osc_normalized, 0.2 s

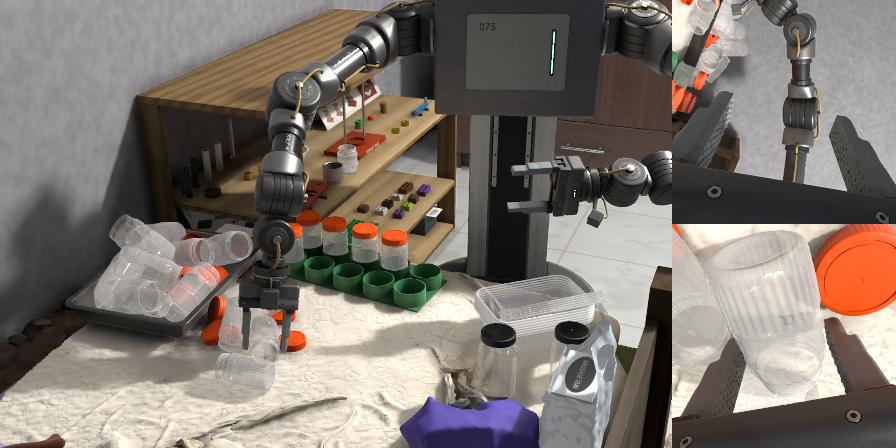R 699 -442 31, 32 -7 -94, -30 94 -17, 61. L 465 12 267, 24 -97 0, 21 5 98, 76. Base. Camera 1963 1 923, -88 -20 -44, -20 98 -5

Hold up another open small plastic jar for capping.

[0.000, 0.000, 0.000, 0.000, 0.000, 0.000, 0.58, 0.000, 0.000, 0.000, 0.000, 0.000, 0.000, -0.38, 0.000, 0.000, 0.000]
